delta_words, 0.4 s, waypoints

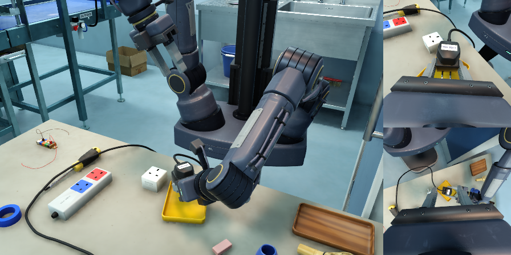R -45 275 763, 46 89 -4, 68 -38 -63, 50. L -13 535 648, -38 58 73, 89 0 46, 49. Camera 591, 0 50 87, 100 0 0

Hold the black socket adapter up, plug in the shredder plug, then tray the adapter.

R right 0 tipaway 0 L down 23 near 1 tipaway 0 close 10
